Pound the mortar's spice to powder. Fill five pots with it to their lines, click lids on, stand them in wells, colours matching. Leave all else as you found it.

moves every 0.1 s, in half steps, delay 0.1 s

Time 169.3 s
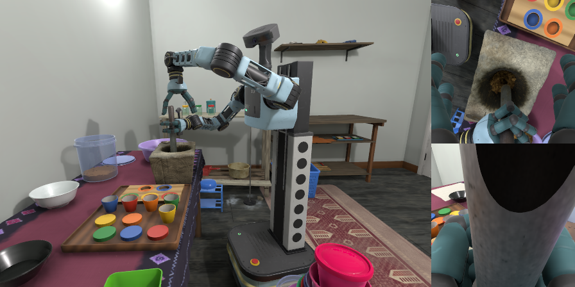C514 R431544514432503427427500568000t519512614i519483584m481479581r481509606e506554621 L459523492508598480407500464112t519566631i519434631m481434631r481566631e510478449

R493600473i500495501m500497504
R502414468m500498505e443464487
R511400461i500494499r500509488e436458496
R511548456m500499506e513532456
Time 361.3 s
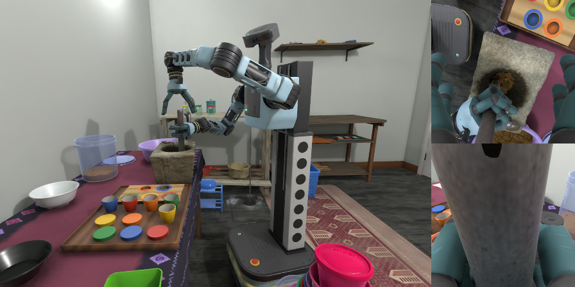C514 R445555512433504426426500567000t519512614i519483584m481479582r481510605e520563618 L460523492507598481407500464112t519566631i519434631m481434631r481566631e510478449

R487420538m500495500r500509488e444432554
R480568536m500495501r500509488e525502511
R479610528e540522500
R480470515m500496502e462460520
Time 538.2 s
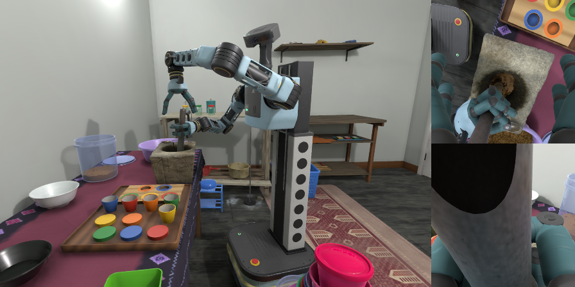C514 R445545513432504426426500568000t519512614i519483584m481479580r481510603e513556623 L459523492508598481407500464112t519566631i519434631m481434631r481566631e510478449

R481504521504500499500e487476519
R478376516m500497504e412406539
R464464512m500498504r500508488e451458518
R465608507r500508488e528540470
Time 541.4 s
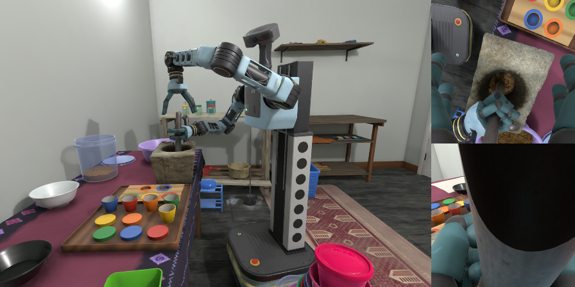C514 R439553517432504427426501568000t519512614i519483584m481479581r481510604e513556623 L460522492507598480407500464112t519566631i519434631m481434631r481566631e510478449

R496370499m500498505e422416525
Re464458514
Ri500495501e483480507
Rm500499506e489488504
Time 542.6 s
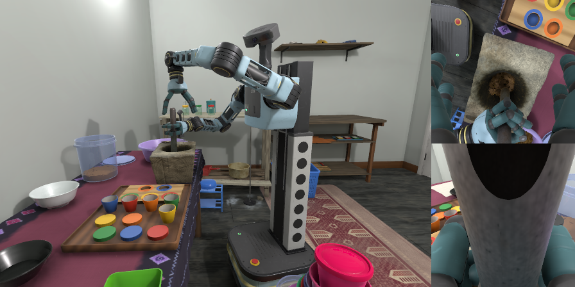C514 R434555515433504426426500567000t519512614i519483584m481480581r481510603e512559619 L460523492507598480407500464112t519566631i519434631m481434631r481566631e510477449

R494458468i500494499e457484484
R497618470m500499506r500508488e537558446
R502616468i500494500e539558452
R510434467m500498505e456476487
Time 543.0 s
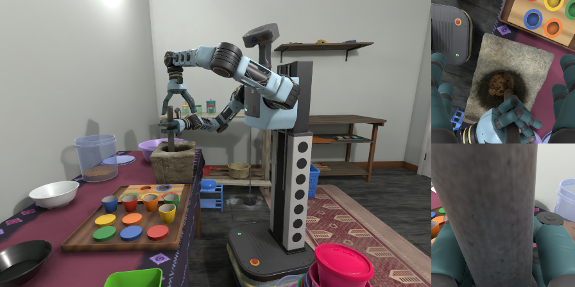C514 R431554510433505426426500568000t519512614i519483584m481480580r481511603e510561613 L460523492507598480407500464112t519566631i519434631m481434631r481566631e510477449

R522396465i500494499e437458501
R524532465e518526471
R537594471e547548470
R543454482i500495500m500498504e482490497
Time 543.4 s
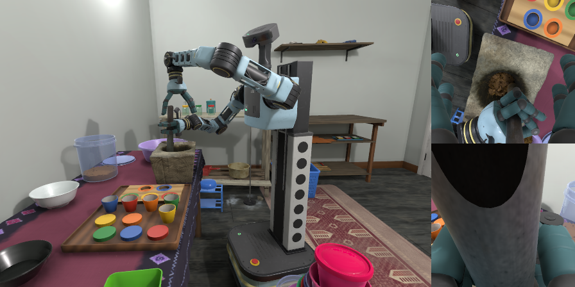C514 R433552504432506426426500568000t519512614i519483584m481480580r481511603e510563610 L459523492508598480407500464112t519566631i519434631m481434631r481566631e510478449

R548406491i500494499m500497504e462466519
R543538497500500500500e542522499
R547596504m500497503e568538503
R541454516i500495501e490480528
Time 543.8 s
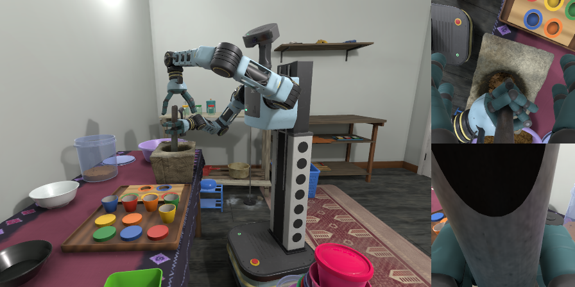C514 R440553503432506427427500568000t519512614i519483584m481480580r481511603e513564610 L459523492508598481407500464112t519566631i519434631m481434631r481566631e510478449

R538408528i500496501m500496503e465454547
R527536531e545506528
R526594534m500496502e567518527
R512452538i500495501e482460548
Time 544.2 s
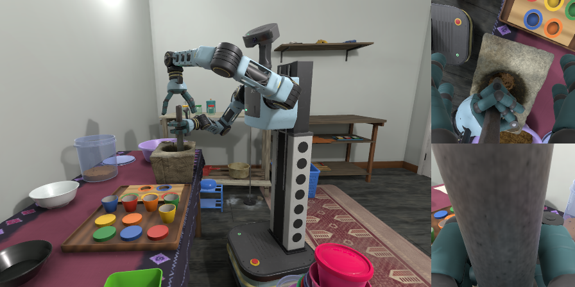C514 R444552507432505427427500568000t519512614i519483584m481480580r481511603e517563615 L459523492508598481407500464112t519566631i519434631m481434631r481566631e510478449

R505404541e449434558
R491528538i500496501m500496503e518490530
R492612534e558520511
R485498526e486470530
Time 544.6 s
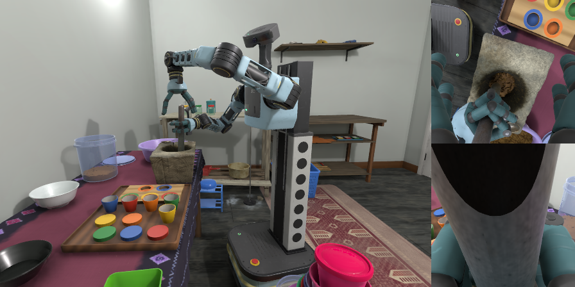C514 R444552513432505427427501568000t519512614i519483584m481479580r481510603e518561621 L459523492508598480407500464112t519566631i519434631m481434631r481566631e510478449

R482378523m500497503r500508488e416412546
R464478520m500497504r500509488e462466520
R467608515m500498505r500508488e529530480
R471548501e495506491
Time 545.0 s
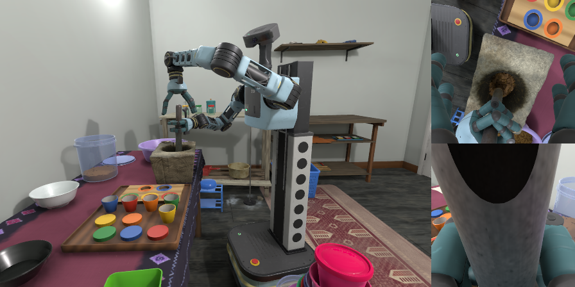C514 R439548516432505427427500568000t519512614i519483584m481479581r481510604e514557623 L459523492508598480407500464112t519566631i519434631m481434631r481566631e510478449

R476390491m500499506e420434511
R474434483i500494499e439464499
R470588478m500500507e516544451
R484576469i500495501e506536460
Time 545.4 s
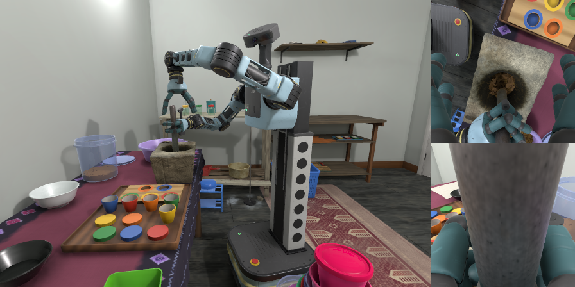C514 R434546515432505427427500568000t519512614i519483584m481479581r481510604e509556620 L459523492508598480407500464112t519566631i519434631m481434631r481566631e510478449

R495414464r500508488e434460485
R504434461i500494499e444470489
R505578458e521542449
R517574461m500499506r500508488e519538462
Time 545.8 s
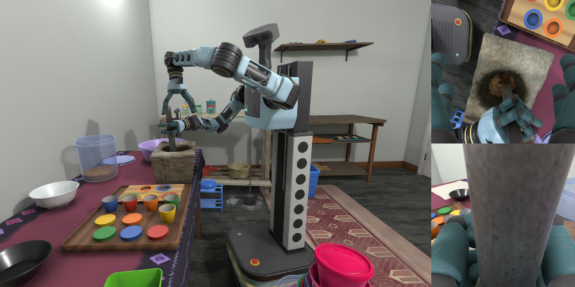C514 R432546509432505427427500568000t519512614i519483584m481480581r481510603e506558615 L459523492508598480407500464112t519566631i519434631m481434631r481566631e510477449

R528416468i500494500e451468491
R536432474i500494499m500499506r500508488e465476501
R538578475e550544471
R544572486m500498505e545536490
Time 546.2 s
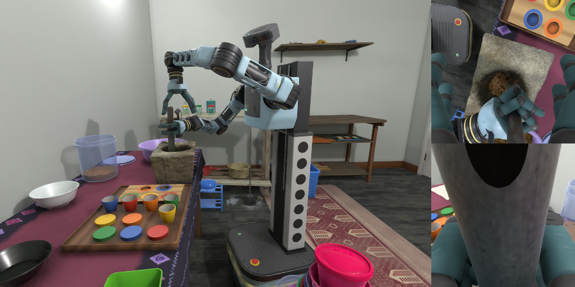C514 R435546504432505427427500568000t519512614i519483584m481480580r481511603e507560611 L459523492508598480407500464112t519566631i519434631m481434631r481566631e510478449

R547410497i500495501e466468517
R547430508i500494499m500497504e478470530
R544578511e567532506
R540572521i500495501m500497503e554520523
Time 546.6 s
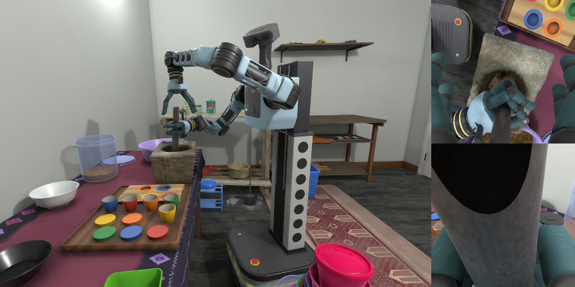C514 R441546503432505427427500568000t519512614i519483584m481480580r481511603e510562613 L459523492508598481407500464112t519566631i519434631m481434631r481566631e510477449

R533410529e464450545
R523426539i500496501m500496503e471452553
R514574537e560514523
R508588537m500496502e555512528
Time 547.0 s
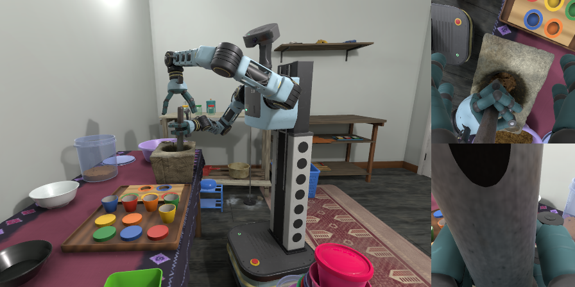C514 R445546508432505427427500568000t519512614i519483584m481480580r481511603e513560618 L459523492508598481407500464112t519566631i519434631m481434631r481566631e510478449

R499424536e459438549
R497324530505500496500e397392558
R498338520m500497503r500508488e407404543
Re449442523
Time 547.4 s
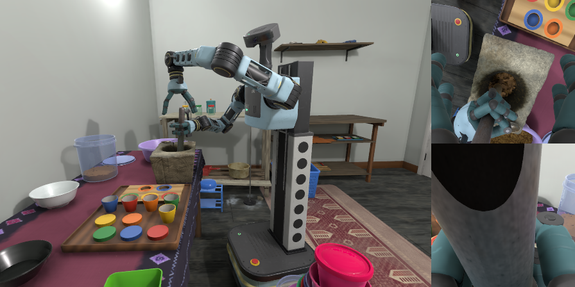C514 R444539513432505427426501568000t519512614i519483584m481479581r481510604e507551624 L459523492508598480407500464112t519566631i519434631m481434631r481566631e510478449

Re478474509
Rm500497504e487486504
R504488499e490492503
Rm500498504e490490503
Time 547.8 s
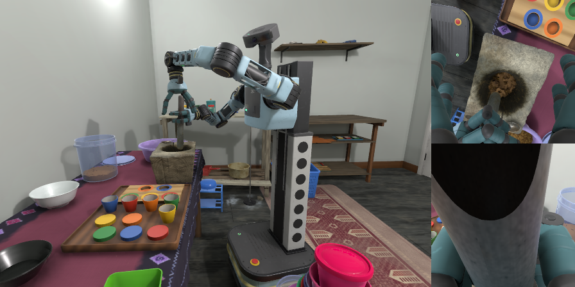C514 R445533514433505426426501568000t519512614i519483584m481479581r481510604e505549625 L460523492507598480407500464112t519566631i519434631m481434631r481566631e510478449

R504492499m500498505e490492503
R506494498506500498500e490492503
Re489490504
R501524502e506502504
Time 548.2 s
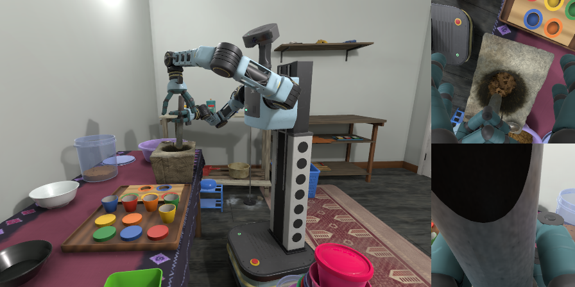C514 R445533514433505426426500567000t519512614i519483584m481479581r481510604e505549625 L460523492508598480407500464112t519566631i519434631m481434631r481566631e510478449

R489638510503500497500e565554494
R483728518e618596468
R478614517m500499506e548538493
R478414511e438438524
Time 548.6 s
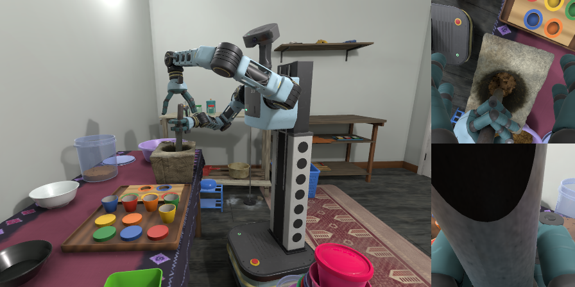C514 R442554515433504426426500567000t519512614i519483584m481479581r481510604e518560622 L460523492508598480407500464112t519566631i519434631m481434631r481566631e510477449

R471430507e430440523
R465580501e507522475
R472598490r500508488e512530471
R477442480m500498505e439460494
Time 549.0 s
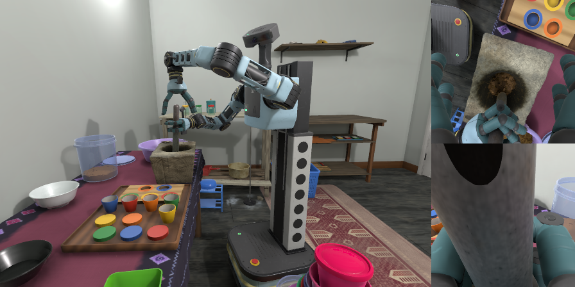C514 R436553516433505426426501567000t519512614i519483584m481480581r481510603e514559620 L459523492508598480407500464112t519566631i519434631m481434631r481566631e510478449

R483402474i500494500e424450499
R479544469i500494499e495528458
R493600465e521550449
R503458463i500494500e459486477
